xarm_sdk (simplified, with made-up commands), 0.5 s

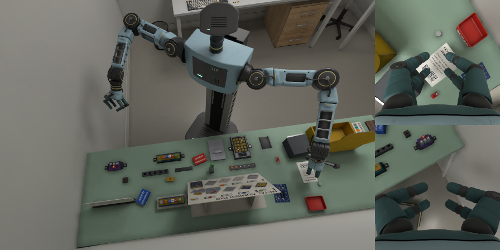R 482 -419 1041, 57 9 -82, 16 -99 1, 28, tips 19 -22 109, 19 22 109, -19 22 109, -19 -22 109. L 212 698 953, 1 36 -93, 100 -2 0, 28, tips 19 22 131, 19 -22 131, -19 -23 131, -19 22 131. Base. Camera 761 325 2055, -36 -28 -89, -52 85 -6
right.set_servo_cartesian([482.2, -419.2, 1041.0, 179.5, -35.0, 9.7])
right.set_gripper_position(213)
right.move_thumb(18.6, -22.2, 109.1)
right.move_index(18.6, 22.0, 108.8)
right.move_middle(-18.6, 21.8, 108.9)
right.move_ring(-18.6, -21.7, 109.2)
left.set_servo_cartesian([212.5, 697.9, 953.4, -179.8, -21.0, 88.6])
left.set_gripper_position(216)
left.move_thumb(18.6, 22.3, 130.8)
left.move_index(18.6, -22.3, 130.9)
left.move_middle(-18.6, -22.8, 130.8)
left.move_ring(-18.6, 22.5, 131.2)
base.move(0.0, 0.0, 0.0)

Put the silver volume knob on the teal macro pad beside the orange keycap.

right.set_servo_cartesian([482.6, -418.6, 1041.0, 179.4, -34.9, 9.7])
right.set_gripper_position(214)
right.move_thumb(18.6, -22.4, 108.8)
right.move_index(18.6, 22.5, 108.6)
right.move_middle(-18.6, 21.7, 109.0)
right.move_ring(-18.6, -21.8, 109.3)
left.set_servo_cartesian([218.1, 802.5, 889.8, -180.1, -20.9, 98.1])
left.set_gripper_position(215)
left.move_index(18.6, -21.9, 130.9)
left.move_middle(-18.6, -22.1, 130.7)
left.move_ring(-18.6, 22.1, 130.9)
base.move(0.0, -0.1, 0.0)
